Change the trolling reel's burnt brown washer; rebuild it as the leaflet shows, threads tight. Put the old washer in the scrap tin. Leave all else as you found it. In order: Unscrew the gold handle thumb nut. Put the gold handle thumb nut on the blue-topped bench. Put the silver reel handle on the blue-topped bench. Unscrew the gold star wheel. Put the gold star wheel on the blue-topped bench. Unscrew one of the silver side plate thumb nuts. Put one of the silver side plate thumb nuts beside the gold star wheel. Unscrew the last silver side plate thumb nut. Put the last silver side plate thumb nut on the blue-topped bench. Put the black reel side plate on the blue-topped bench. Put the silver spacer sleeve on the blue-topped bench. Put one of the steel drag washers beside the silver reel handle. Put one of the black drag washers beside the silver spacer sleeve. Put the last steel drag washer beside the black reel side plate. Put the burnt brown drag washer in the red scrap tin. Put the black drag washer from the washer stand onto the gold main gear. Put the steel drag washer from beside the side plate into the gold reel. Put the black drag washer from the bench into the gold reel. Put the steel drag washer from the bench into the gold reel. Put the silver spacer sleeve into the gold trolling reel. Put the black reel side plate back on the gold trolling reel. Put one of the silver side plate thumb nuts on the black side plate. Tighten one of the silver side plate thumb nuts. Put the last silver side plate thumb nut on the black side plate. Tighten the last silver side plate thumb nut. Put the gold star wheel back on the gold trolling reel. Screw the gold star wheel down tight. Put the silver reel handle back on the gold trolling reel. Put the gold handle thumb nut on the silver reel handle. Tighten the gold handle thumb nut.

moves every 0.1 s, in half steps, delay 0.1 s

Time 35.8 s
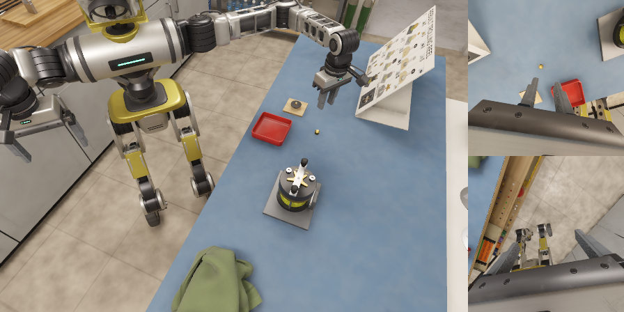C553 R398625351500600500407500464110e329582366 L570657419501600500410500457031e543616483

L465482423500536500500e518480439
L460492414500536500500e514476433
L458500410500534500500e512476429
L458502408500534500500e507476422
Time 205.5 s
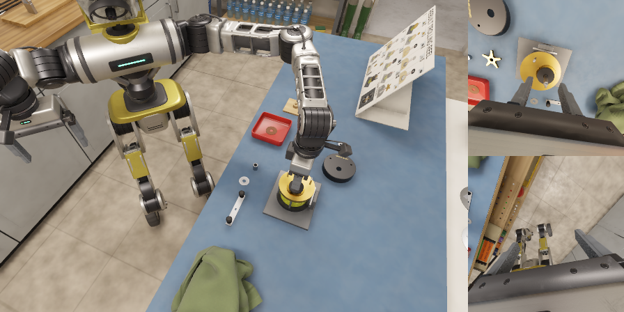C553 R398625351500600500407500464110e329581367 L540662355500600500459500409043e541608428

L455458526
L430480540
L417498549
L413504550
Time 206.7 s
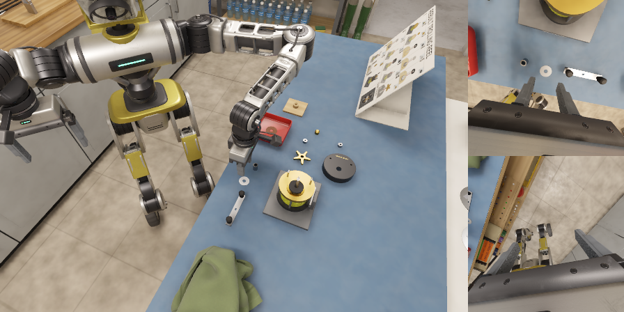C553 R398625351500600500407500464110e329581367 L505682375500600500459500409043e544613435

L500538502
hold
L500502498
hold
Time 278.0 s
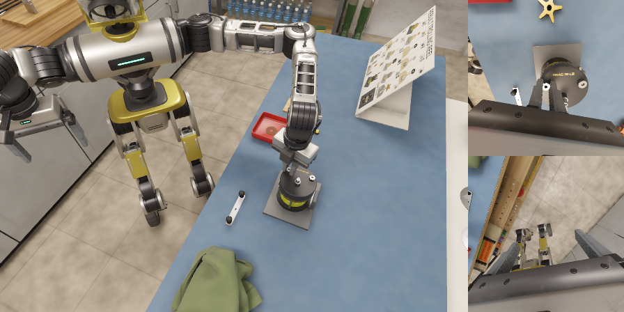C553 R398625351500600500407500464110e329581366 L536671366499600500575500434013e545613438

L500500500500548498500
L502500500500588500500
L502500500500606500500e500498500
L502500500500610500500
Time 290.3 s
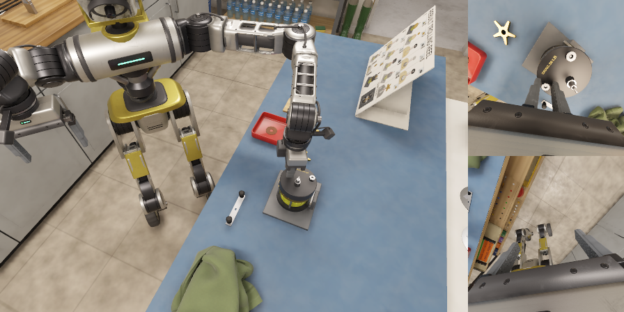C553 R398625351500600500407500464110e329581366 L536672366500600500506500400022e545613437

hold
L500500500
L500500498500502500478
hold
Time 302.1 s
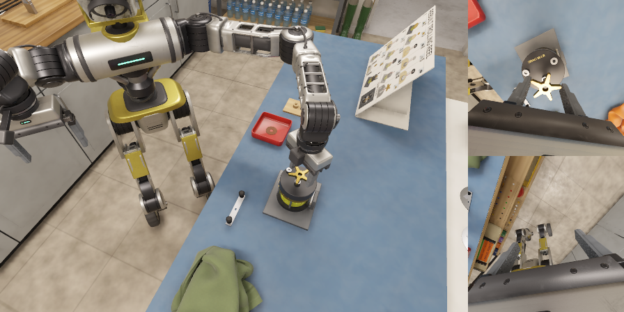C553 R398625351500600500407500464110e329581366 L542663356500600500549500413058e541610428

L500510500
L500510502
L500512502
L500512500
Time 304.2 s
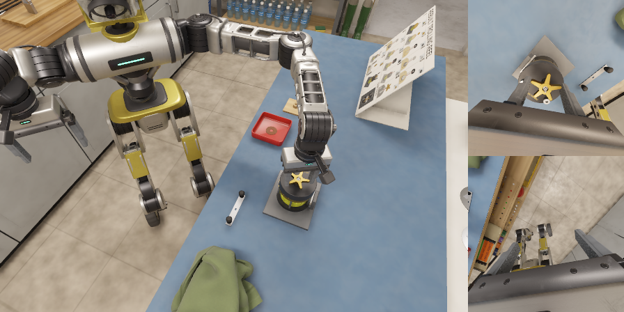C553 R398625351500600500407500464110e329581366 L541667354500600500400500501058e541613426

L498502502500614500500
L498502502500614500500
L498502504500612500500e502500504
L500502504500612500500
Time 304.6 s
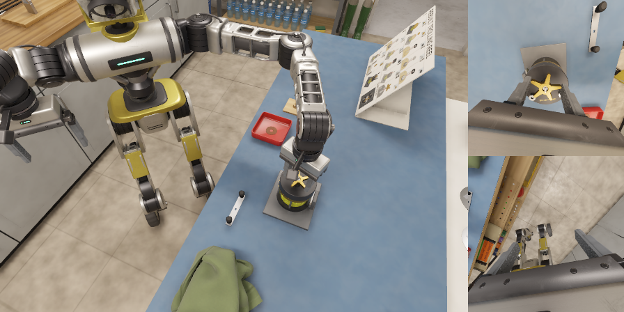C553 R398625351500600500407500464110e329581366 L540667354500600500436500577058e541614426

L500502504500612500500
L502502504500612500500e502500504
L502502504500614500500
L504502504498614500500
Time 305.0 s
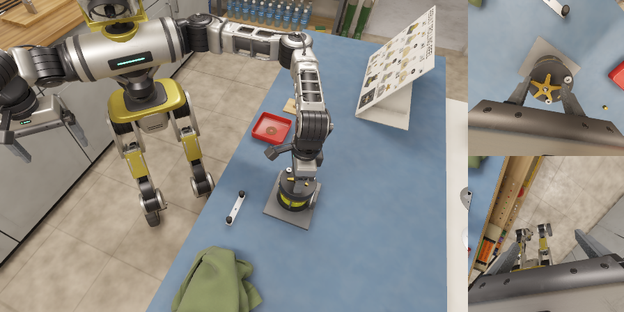C553 R398625351500600500407500464110e329581366 L540667355500600500516500599058e541614427

L504502502500612500500e501498506
L504502502500604500500
L504498500500566500500
L502496500
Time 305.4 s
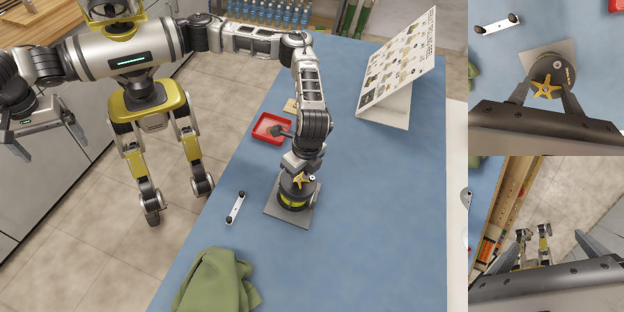C553 R398625351500600500407500464110e329581366 L540667356500600500585500553058e542614428

hold
hold
L500496498498500500512
hold
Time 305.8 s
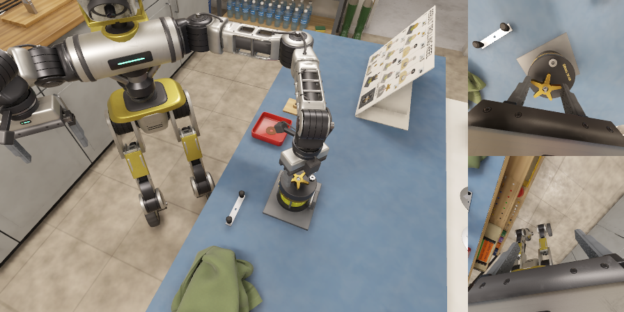C553 R398625351500600500407500464110e329581366 L540667356500600500590500545058e541614428

hold
hold
L500500500500474500500
L498500500500430500500
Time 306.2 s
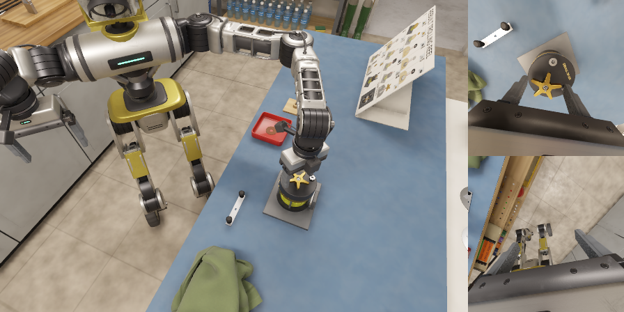C553 R398625351500600500407500464110e329581366 L540667356500600500588500547070e542614428

L496502498502402500500e497494494
L496502496502392500500
L498500496500390500500
L500500496500392500500
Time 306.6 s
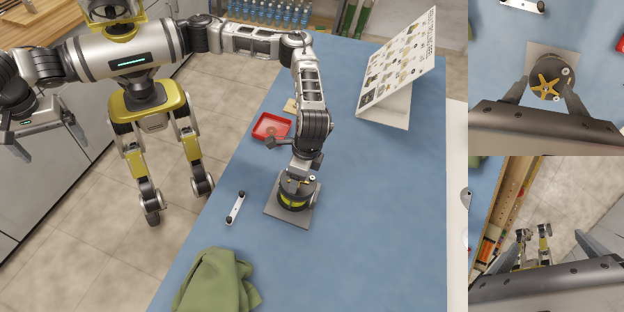C553 R398625351500600500407500464110e329581366 L540667355500600500533500594070e541613427

L500502496500392500500e498494498
L500502496500392500500
L500500496500392500500
L502500496500390500500
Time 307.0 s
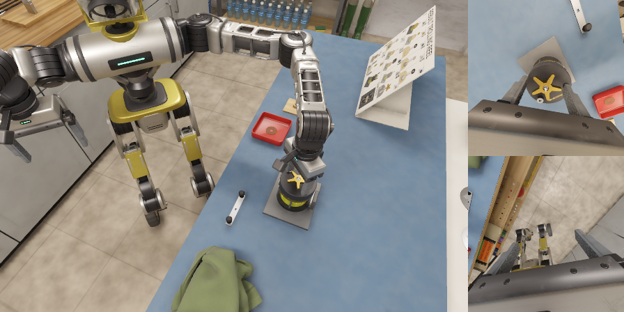C553 R398625351500600500407500464110e329581366 L540667354500600500453500588070e541613427

L504500496500390500500
L504500498500392500500e498492496
L504502500500392500500
L504500500500390500500
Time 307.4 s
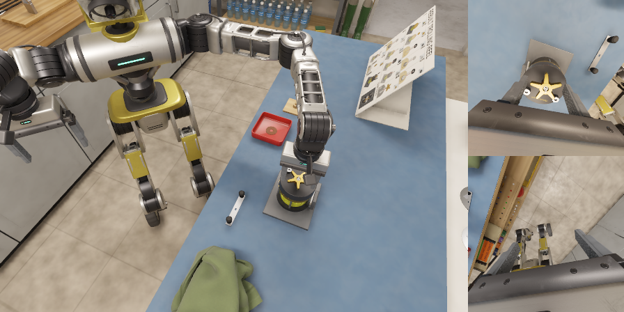C553 R398625351500600500407500464110e329581366 L541667354500600500401500513070e541612426

L506500501500390500500
L504500500500392500500
L504502502500392500500e500496500
L504502504500390500500
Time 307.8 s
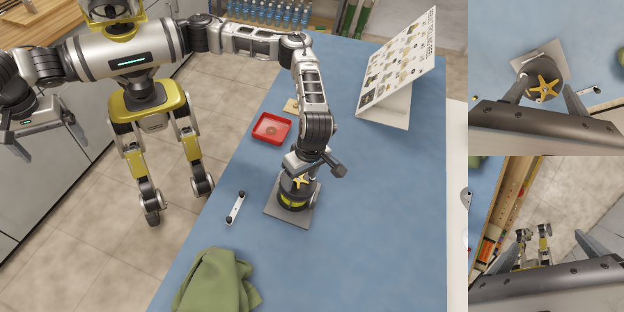C553 R398625351500600500407500464110e329581366 L541667354500600500417500444070e541613426

L502500504500390500500
L502500504500392500500e502496502
L502500504500392500500
L500500504500392500500
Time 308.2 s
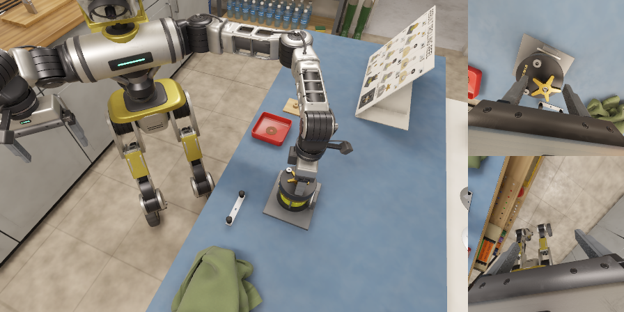C553 R398625351500600500407500464110e329581366 L542667355500600500487500401070e541612427

L497502506500392500500
L498500504498390500500e503494508
L498500502500416500500
L498500502500460500500
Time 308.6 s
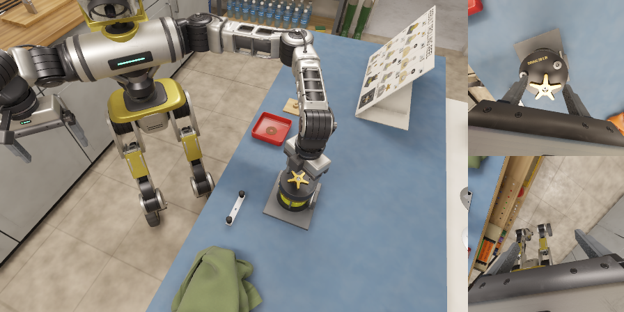C553 R398625351500600500407500464110e329581366 L542667356500600500563500422070e541612428

hold
hold
hold
L502500500500502500484
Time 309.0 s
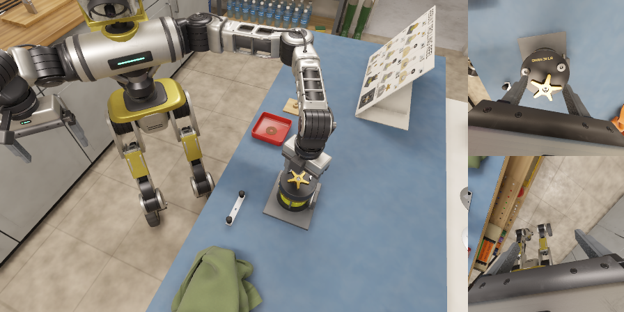C553 R398625351500600500407500464110e329581366 L541668356500600500570500429070e541612428

hold
L500500500
hold
L500500498500524500500
L502500498500568500500
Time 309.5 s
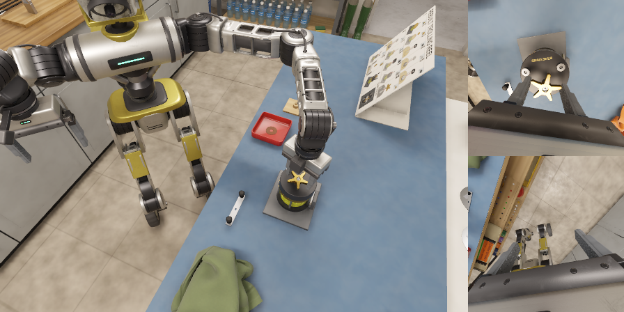C553 R398625351500600500407500464110e329581366 L542668356500600500570500428058e541612428

L502500496500600500500
L502500496500608500500e497496492
L500500496500608500500
L500500496500610500500
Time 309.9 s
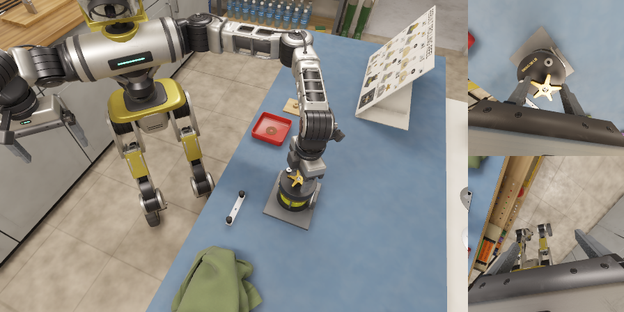C553 R398625351500600500407500464110e329582366 L542668355500600500501500400058e541612427

L498500496500610500500
L498500496500608500500e498496498
L498500498500608500500
L498500498500610500500
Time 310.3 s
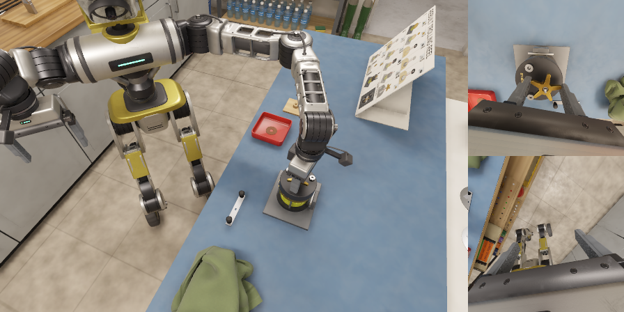C553 R398625351500600500407500464110e329581366 L542668354500600500434500425058e541612427

L496500498500610500500
L496500500500608500500
L496500500500610500500e500500502
L498500502500610500500
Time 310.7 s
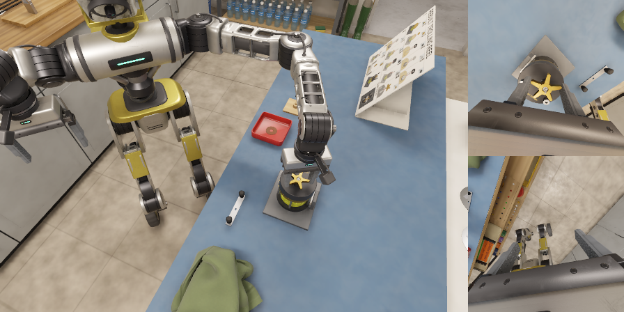C553 R398625351500600500407500464110e329581366 L541668354500600500400500499058e541613426

L498500502500608500500
L498500502500608500500e500496502
L498500504500610500500
L500500504500610500500
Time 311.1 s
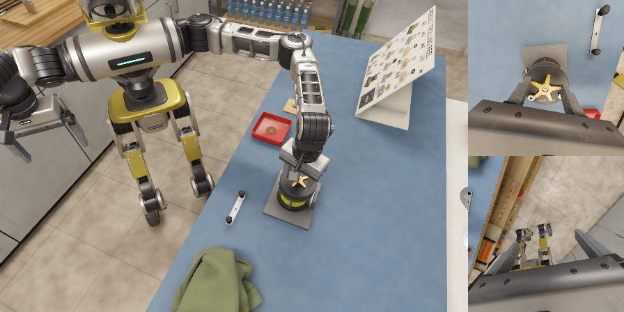C553 R398625351500600500407500464110e329582366 L540668354500600500432500574058e541613426

L500500504500608500500
L502500504500608500500e502496502
L502500504500610500500
L504500504500610500500
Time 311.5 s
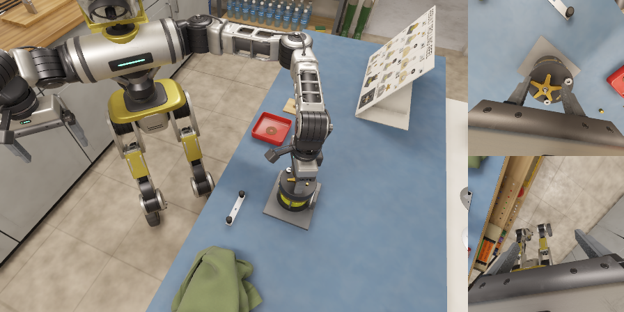C553 R398625351500600500407500464110e329581366 L539668355500600500520500598058e541613428

L504500502500608500500
L504500502500608500500e501500506
L504500500498584500500
L502500500500540500500
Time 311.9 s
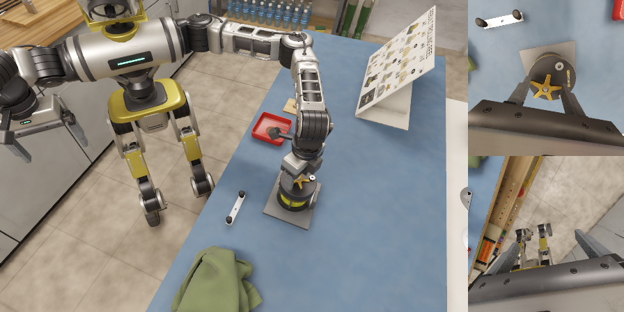C553 R398625351500600500407500464110e329581366 L540668356500600500580500560058e541614428

L502500500500510500500
hold
hold
L500500498500500500512
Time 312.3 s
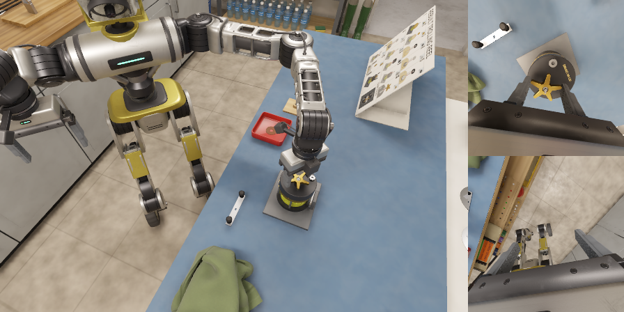C553 R398625351500600500407500464110e329581366 L540668356500600500590500545058e542614428

hold
L500500500
hold
L500500500500474500500
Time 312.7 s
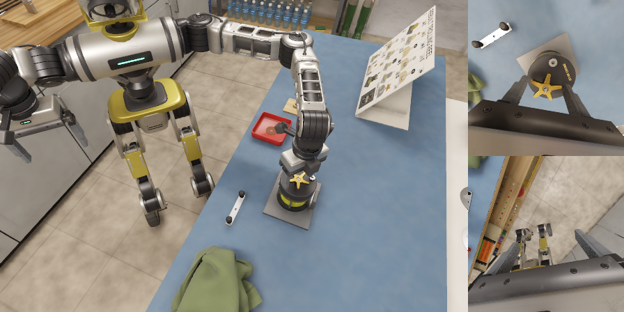C553 R398625351500600500407500464110e329581366 L540668356500600500590500544070e541614428

L498500498500430500500
L496500498500402500500e498496496
L496500496500392500500
L498500496500390500500
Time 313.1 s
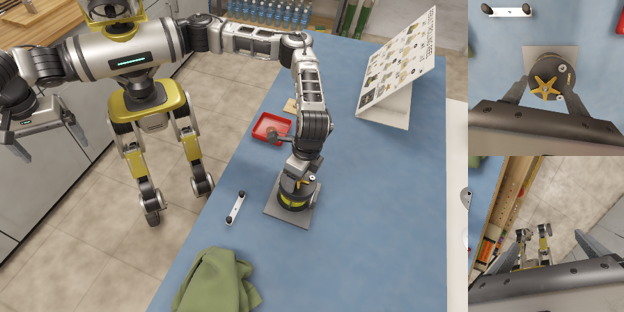C553 R398625351500600500407500464110e329581366 L540668356500600500552500585070e541614428

L498500496500392500500e498494498
L500500496500392500500
L501498494500390500500
L502500496500390500500
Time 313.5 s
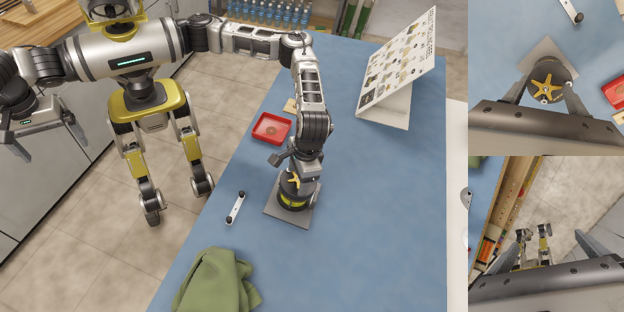C553 R398625351500600500407500464110e329581366 L540668355500600500472500596070e541613427

L502500496500392500500e498494498
L504500498500392500500
L504500498500392500500
L504500500500390500500
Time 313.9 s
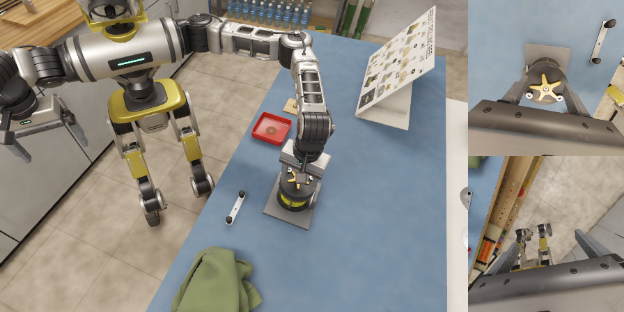C553 R398625351500600500407500464110e329581366 L540668354500600500410500543070e541613426

L504500500500390500500
L504500500500392500500e500494502
L504500500500392500500
L504500502500392500500
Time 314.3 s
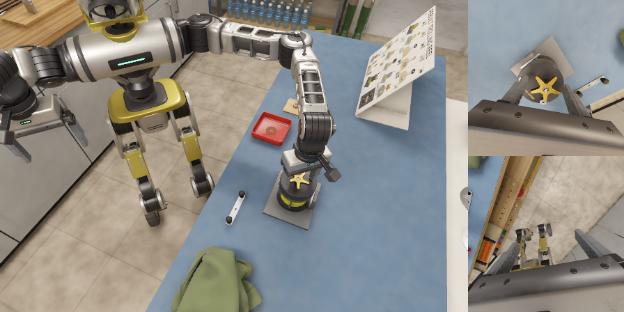C553 R398625351500600500407500464110e329581366 L541668354500600500408500462070e541613426

L504500504500392502500
L504500504500390500500e502498504
L502502504500390500500
L500500504500392500500
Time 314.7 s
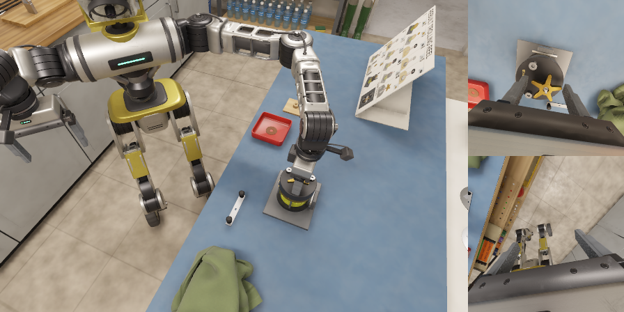C553 R398625351500600500407500464110e329581366 L542668355500600500467500406070e541613427

L500500504500392500500e501494506
L498500504500392500500
L498500504500390500500
L498500504500416500500
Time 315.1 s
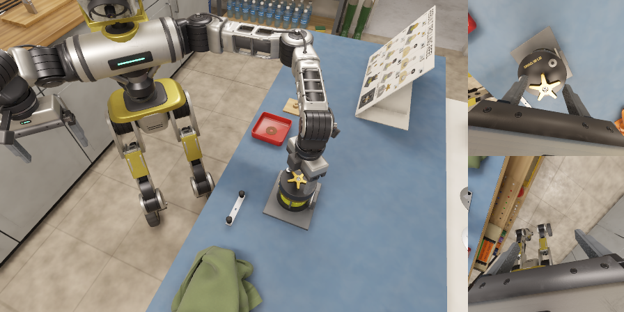C553 R398625351500600500407500464110e329581366 L542668356500600500547500412070e541612428

L500500502500460500500
L500500500
hold
hold
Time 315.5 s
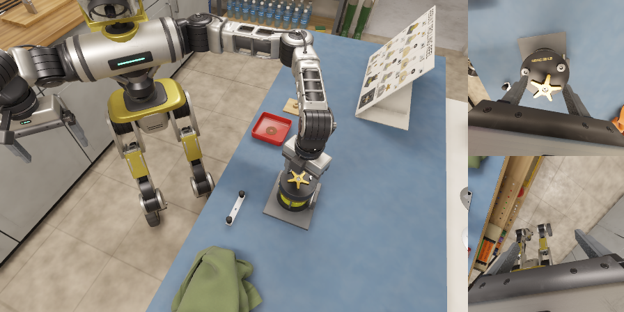C553 R398625351500600500407500464110e329581366 L542668356500600500570500429070e541613428

L500500500500502500484
hold
hold
hold
L500500498500524500500
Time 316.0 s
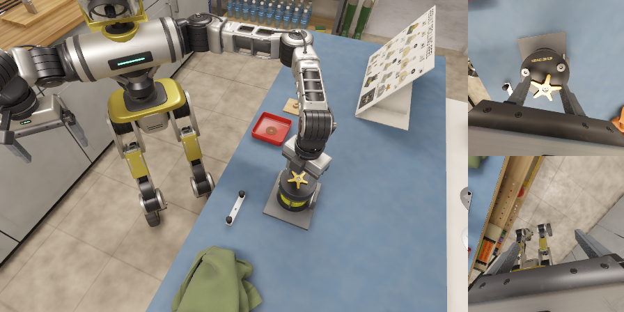C553 R398625351500600500407500464110e329581366 L542668356500600500570500428058e541613428

L502500498500568500500e498492496
L502500496500600500500
L502500496500608500500
L500500496500608500500
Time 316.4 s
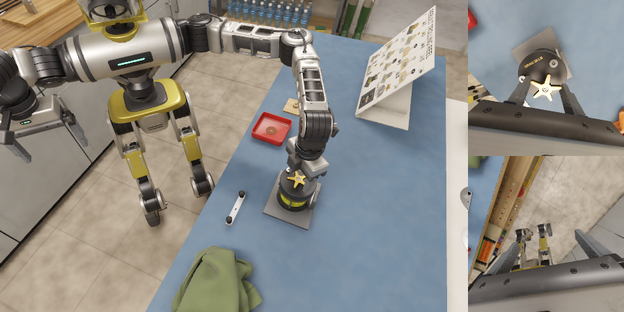C553 R398625351500600500407500464110e329581366 L542668355500600500532500405058e541612428

L500500496500608500500
L498500496500610500500e498498498
L498500496500610500500
L498500498500610500500
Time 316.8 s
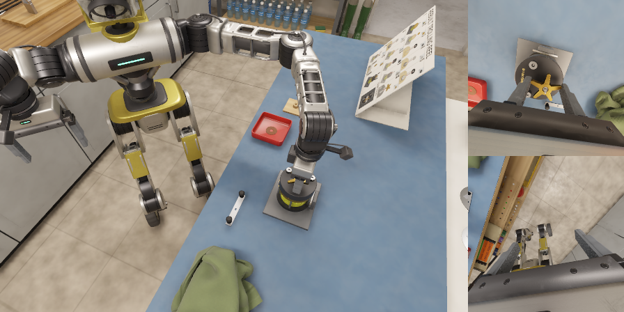C553 R398625351500600500407500464110e329581366 L542668354500600500451500413058e541613427

L498500498500608500500
L496500498500608500500e498496496
L496500500500610500500
L496500500500610500500
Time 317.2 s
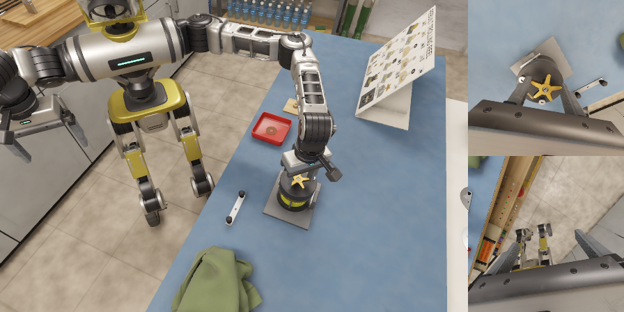C553 R398625351500600500407500464110e329581366 L541668354500600500402500478058e541613426

L498500502500608500500
L498500502500608500500e500496500
L498500502500610500500
L498500504500610500500
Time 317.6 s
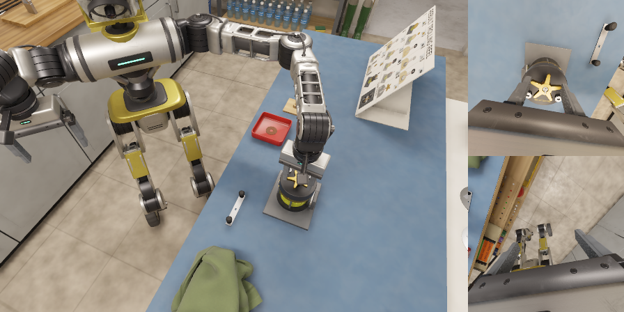C553 R398625351500600500407500464110e329582366 L540668354500600500425500566058e541613426

L500500504500608500500
L500500504500608500500e502498504
L502500504500610500500
L502500504500610500500
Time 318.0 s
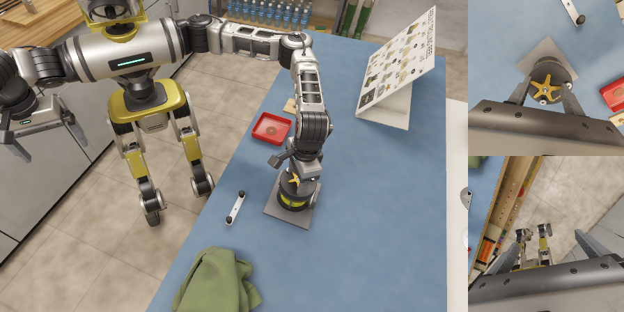C553 R398625351500600500407500464110e329581366 L539668355500600500488500599058e541613427

L504500504500608500500
L504500502500608500500e501498506
L504500502500610500500
L504500500500584500500
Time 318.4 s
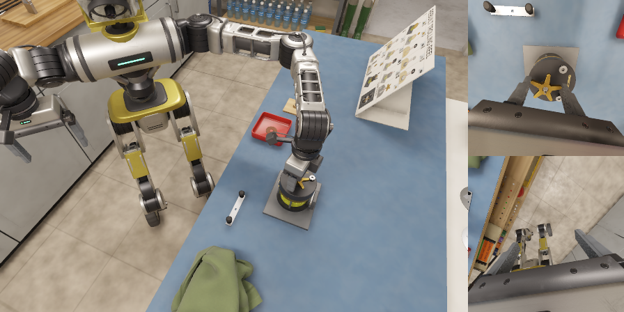C553 R398625351500600500407500464110e329581366 L540668356500600500566500575058e541614428

L502500500500540500500
hold
hold
L502500498498500500512
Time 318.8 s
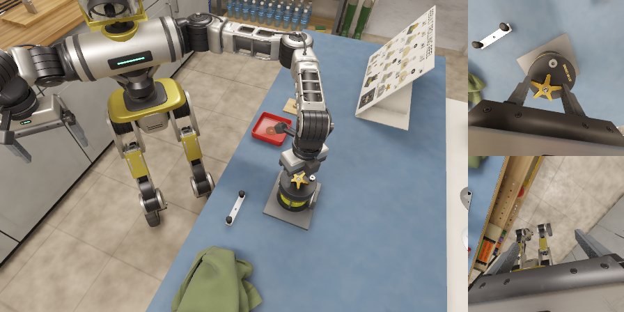C553 R398625351500600500407500464110e329581366 L540668356500600500590500544058e542614428

hold
L500500500
hold
L498500500500492500500
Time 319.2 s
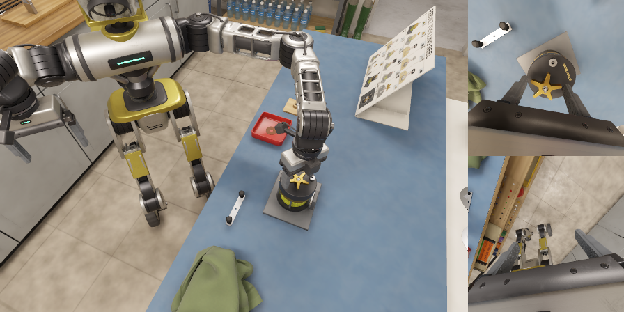C553 R398625351500600500407500464110e329581366 L540668356500600500590500544070e542614428

L498500500500452500500
Re500500502 L498500498502412500500e498494496
L498500498502396500500
L496500496500392500500
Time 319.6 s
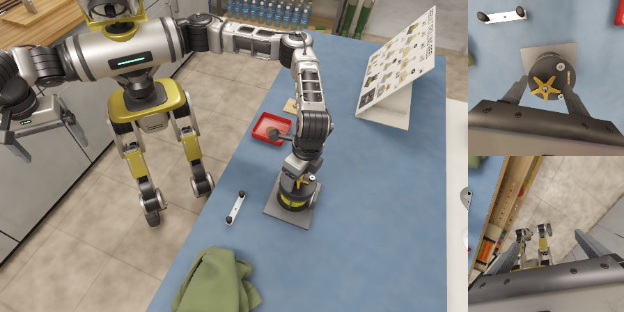C553 R398625351500600500407500464110e328581366 L540668356500600500561500579070e541614428

L498500496500390500500e498496498
L500500496500390500500
L501500494500392500500
L501500494500392500500
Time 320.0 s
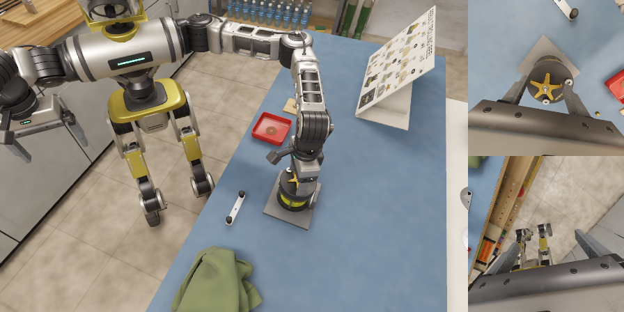C553 R398625351500600500407500464110e329581366 L540668355500600500482500598070e541613427

L502500496500390500500e498494498
L502500498500390500500
L504498498500392500500
L504502498502392500500
